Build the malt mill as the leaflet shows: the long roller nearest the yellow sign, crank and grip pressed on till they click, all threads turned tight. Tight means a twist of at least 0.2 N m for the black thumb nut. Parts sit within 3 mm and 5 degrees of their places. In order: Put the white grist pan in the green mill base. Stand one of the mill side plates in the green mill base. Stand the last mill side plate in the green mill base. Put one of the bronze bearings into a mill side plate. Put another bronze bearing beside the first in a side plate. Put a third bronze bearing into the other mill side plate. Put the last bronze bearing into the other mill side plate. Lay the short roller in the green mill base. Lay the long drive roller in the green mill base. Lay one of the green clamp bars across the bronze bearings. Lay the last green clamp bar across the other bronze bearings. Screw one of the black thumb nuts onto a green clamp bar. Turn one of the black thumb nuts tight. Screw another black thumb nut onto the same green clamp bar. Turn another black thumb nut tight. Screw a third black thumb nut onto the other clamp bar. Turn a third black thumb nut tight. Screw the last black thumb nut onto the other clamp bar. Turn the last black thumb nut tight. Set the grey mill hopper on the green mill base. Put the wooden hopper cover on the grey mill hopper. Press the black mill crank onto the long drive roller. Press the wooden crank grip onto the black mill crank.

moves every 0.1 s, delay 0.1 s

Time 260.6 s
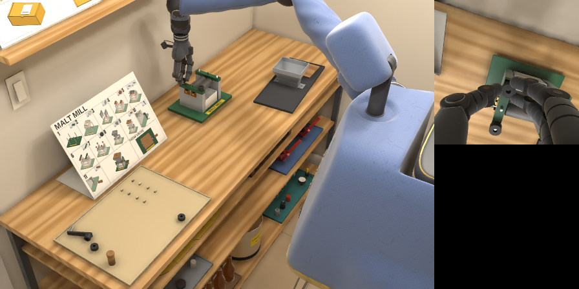C539 R466787716499600500534500594012t500482677i515515677m485518678e564669669

R503501497500504500500
R502500498500522500500
R502500498499542500500m500491497
R501500499499551500500t500510496i500494498
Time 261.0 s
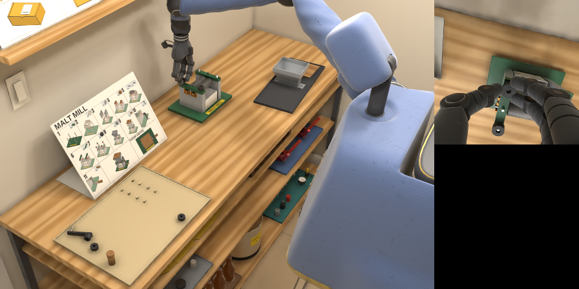C539 R466787716499600500546500589012t500482676i515515677m485518678e564670670

R501500499499552500500
R501500498499553500500t500511496
R501500498499553500500
R502500499499552499500
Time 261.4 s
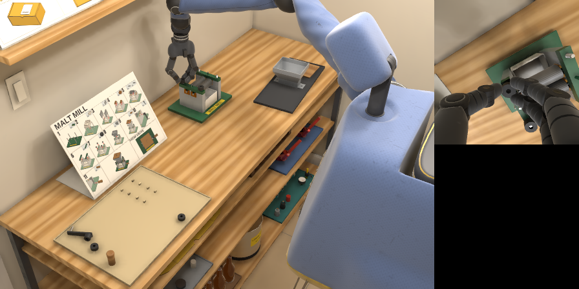C539 R466787717499600500595501531012t500482676i515515677m485518678e566677672

R501500499499551499500e494515500
R501500498500550500500
R502500498500550500500
R502500499499550500500
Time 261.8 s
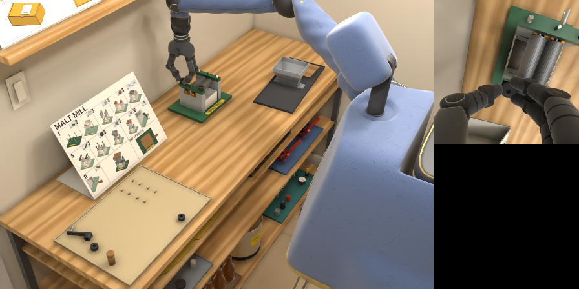C539 R466787717499600500590501457012t500482676i515515677m485518678e566681674

R502500499499550500500
R501500498500550500500
R502500498500550500500e495510500
R502500499499550500500
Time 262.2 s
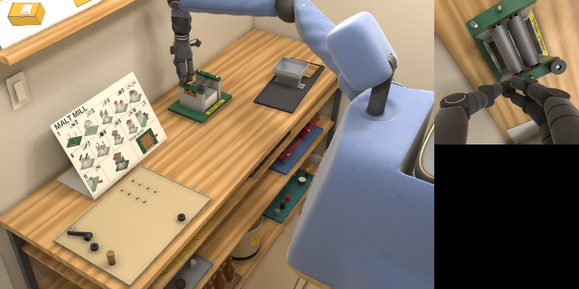C539 R467787718499600500537500407012t500482677i515515677m485518678e567687675

R502500499499549500500t500510496i500496499
R502500498500548500500e494506499
R501500498500548500500e494501498
R501500498500548500500
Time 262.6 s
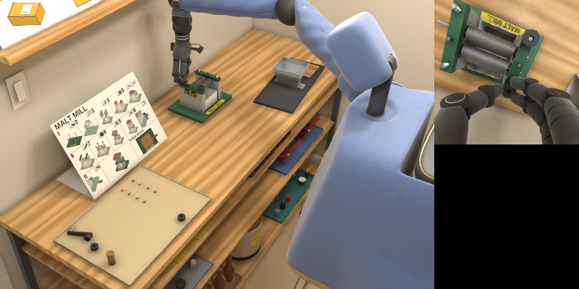C539 R467787718499600500466500406012t500482676i515515677m485518678e568689676

R501500498500548500500e496504499
R501500498500548500500e496502499
R501500498500548500500t500510496i500494498e496503499
R501500498499548500500e495502498
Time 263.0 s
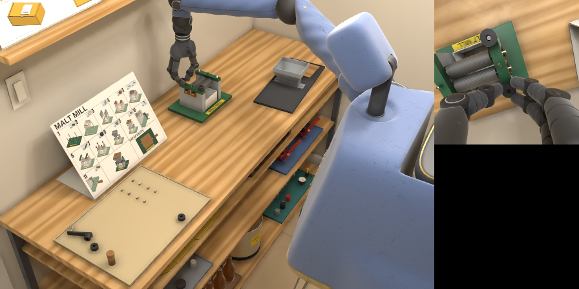C539 R468787717499600500412500452012t500483676i515515677m485518678e569689676

R501499498499548500500
R501500498500548500500e495505499
R501500498500548500500e494500498
R501499498500548500500
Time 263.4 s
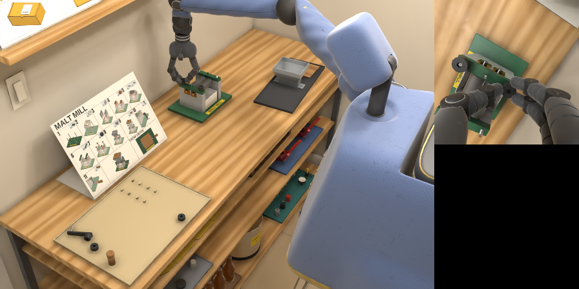C539 R468787716499600500402499521011t500483676i515515677m485518678e569689676

R501499498500548500500e494505499
R501500498499548500500e493501498
R501499498499548500500
R501499498500547500500e493503498
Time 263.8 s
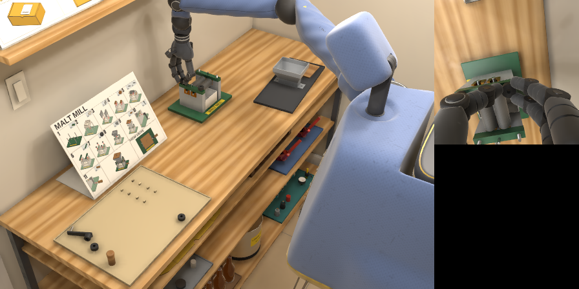C539 R467787716499600500440500580012t500483676i515515677m485518678e569688676

R502500499500532499500
R502499499500513499500
R503499499500503500500
hold
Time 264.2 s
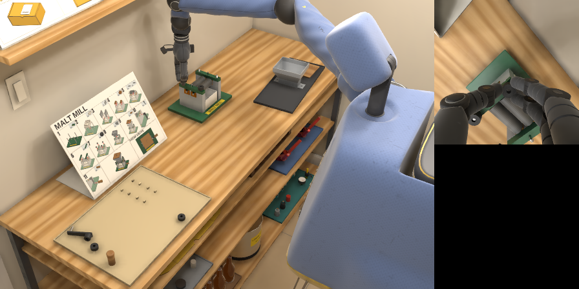C539 R467787716500600500482500598012t500482676i515515677m485518678e568688675

hold
R501498498500500500500
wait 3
R501498498
hold
hold
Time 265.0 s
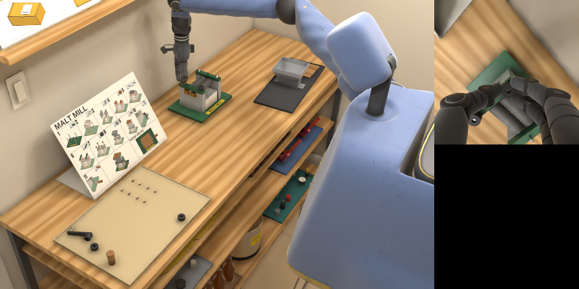C539 R467787716499600500483500598012t500482676i515515677m485518678e568688676

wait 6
Rt500507498i500496499m500493498
R502499498t500502500i500499500m500498500
R503499499t500499500i500501500m500501500e495499498
Rt500498500i500502500m500502500
Rt500496500i500504500m500503500
Rt500495500i500506500m500505500
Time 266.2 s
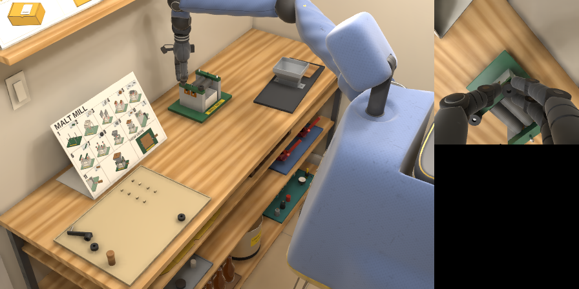C539 R467787716499600500482500598015t500481677i515517678m485520678e568687676

R502499499t500495500i500507500m500506500
Ri500506500m500502500
hold
Ri500501500
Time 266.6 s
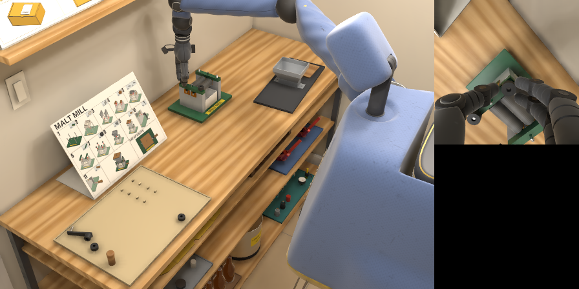C539 R468788716499600500483500598027t500475677i515524678m485525678e569687676

R500498498500494499500i500499500
R501498498500476499500
R501498499501459500500
R502498500501452501500e496494498
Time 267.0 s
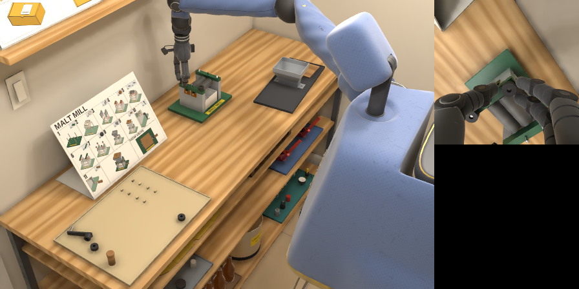C539 R467788716500600499467501594027t500475677i515525678m485524678e568687675

R502498500500452500500
R502498499500452500500e493493496
R501498500501451500500
R501497500501451500500
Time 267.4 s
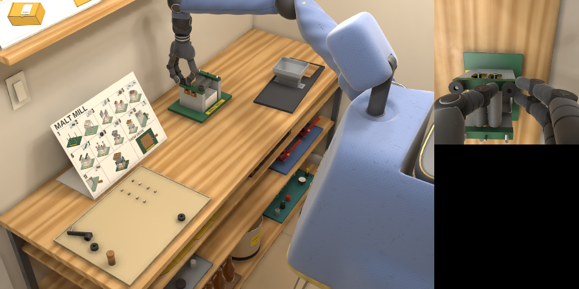C539 R468788716500600499413500549027t500475677i515524678m485524678e568682675

R501498500501452500500e492492495
R500498500500451500500
R500498499500450500500
R499498500501450500500e491489493
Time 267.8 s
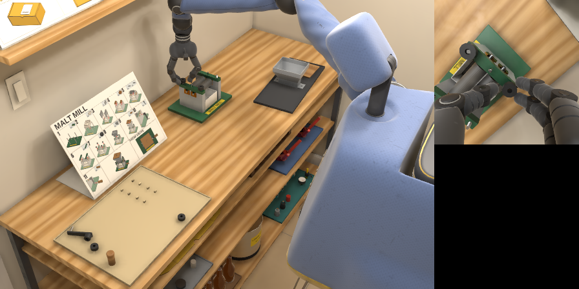C539 R468788717500600500403500477027t500475677i515524678m485524678e567677673

R500498500501449500500
R499497499501449500500
R499498499501450500500
R499498499500449500500e489489491
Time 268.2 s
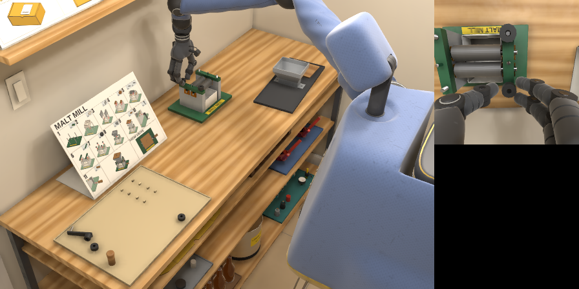C539 R467787717500600500446500416027t500475677i515524678m485524678e565671671

R499498498500448500500
R499498498501448500500
R499498498501450501500
R500498498501452501500
